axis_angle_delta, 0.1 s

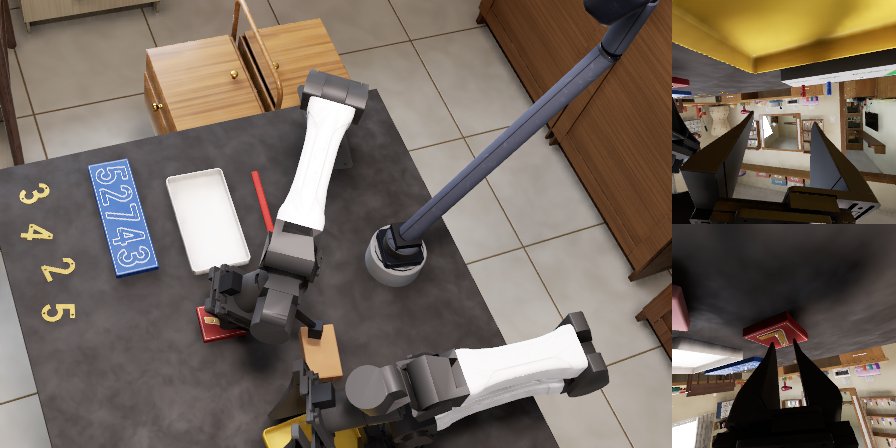R 307 82 30, 59 -17 -79, 26 97 -1, 24. L 277 302 86, 89 -10 -44, 23 94 25, 75. Camera 496 643 1339, -26 -46 -85, -96 21 18

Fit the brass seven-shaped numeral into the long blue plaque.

right position: 0.1 0.0 -0.5; rotation: 0.81 0.17 -0.57 0.6
